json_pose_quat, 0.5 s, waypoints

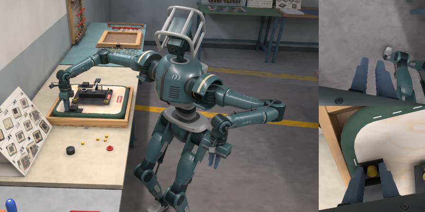R 431 -513 90, 0 0 -100, -70 -71 0, 25. L 295 453 187, -1 -1 -100, 11 -99 1, 14. Base. Camera 1181 964 1030, -63 -60 -50, -71 71 4
{"right": {"position": [0.431, -0.513, 0.090], "rotation": [0.001, 0.925, -0.380, 0.001], "gripper": 0.025}, "left": {"position": [0.295, 0.453, 0.187], "rotation": [0.006, 0.998, 0.055, -0.005], "gripper": 0.014}, "base": [0.000, 0.000, 0.000]}

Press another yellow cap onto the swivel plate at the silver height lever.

{"right": {"position": [0.430, -0.499, 0.120], "rotation": [0.001, 0.927, -0.374, 0.001], "gripper": 0.030}}
